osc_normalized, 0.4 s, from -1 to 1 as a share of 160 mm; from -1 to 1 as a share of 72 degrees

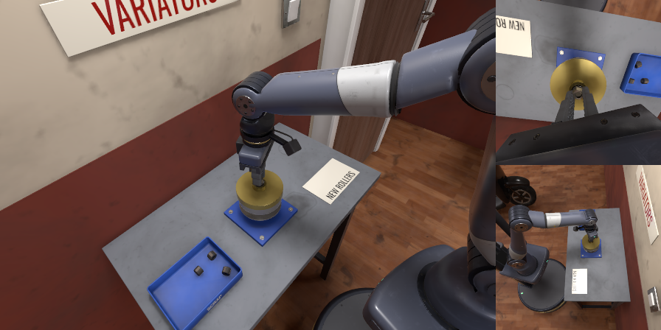R 480 241 155, 1 0 -100, -64 77 0, 18. Camera 108 459 631, 63 -32 -71, -51 -86 -6

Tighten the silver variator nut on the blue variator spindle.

[0.003, -0.001, -0.002, 0.000, 0.000, 0.034, 0.40]
